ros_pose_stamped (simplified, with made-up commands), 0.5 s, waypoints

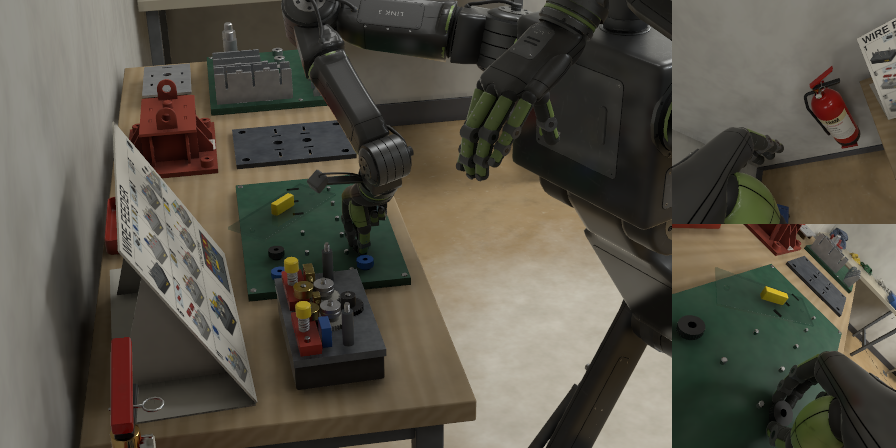R 282 -295 890, 0 0 -100, -28 -96 0, 18, tips 15 31 124, 23 63 125, 6 65 124, -10 40 65, -21 39 59. L 403 211 1278, 0 0 -100, -100 0 0, 96, tips 15 12 123, 21 -106 124, 4 -106 125, -13 -107 122, -28 -104 102. Base. Camera 1109 1028 1766, -45 -76 -47, -85 53 -4
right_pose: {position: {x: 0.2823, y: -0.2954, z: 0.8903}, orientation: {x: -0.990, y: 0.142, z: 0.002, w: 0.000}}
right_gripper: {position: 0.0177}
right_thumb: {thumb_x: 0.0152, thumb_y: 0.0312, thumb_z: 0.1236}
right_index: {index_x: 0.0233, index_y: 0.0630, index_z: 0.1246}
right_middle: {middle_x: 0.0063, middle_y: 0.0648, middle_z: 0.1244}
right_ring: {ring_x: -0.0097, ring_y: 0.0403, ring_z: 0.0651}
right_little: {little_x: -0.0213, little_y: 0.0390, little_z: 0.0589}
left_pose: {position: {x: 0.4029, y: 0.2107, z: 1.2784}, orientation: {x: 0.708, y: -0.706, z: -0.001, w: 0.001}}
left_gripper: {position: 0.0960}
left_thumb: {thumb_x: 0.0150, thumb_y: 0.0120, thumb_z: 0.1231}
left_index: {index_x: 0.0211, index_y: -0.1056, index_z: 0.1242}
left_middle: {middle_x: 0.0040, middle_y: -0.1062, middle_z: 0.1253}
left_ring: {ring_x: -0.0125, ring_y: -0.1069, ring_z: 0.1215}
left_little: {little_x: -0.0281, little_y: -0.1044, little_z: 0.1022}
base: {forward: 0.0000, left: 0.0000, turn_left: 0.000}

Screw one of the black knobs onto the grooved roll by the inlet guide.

right_pose: {position: {x: 0.2823, y: -0.2954, z: 0.9303}, orientation: {x: -0.995, y: 0.100, z: 0.003, w: 0.000}}
right_gripper: {position: 0.0006}
right_thumb: {thumb_x: 0.0179, thumb_y: 0.0589, thumb_z: 0.1126}
right_index: {index_x: 0.0215, index_y: 0.0482, index_z: 0.1196}
right_middle: {middle_x: 0.0056, middle_y: 0.0501, middle_z: 0.1185}
right_ring: {ring_x: -0.0096, ring_y: 0.0402, ring_z: 0.0593}
right_little: {little_x: -0.0206, little_y: 0.0396, little_z: 0.0551}
left_pose: {position: {x: 0.4032, y: 0.2116, z: 1.2781}, orientation: {x: 0.708, y: -0.706, z: -0.001, w: 0.001}}
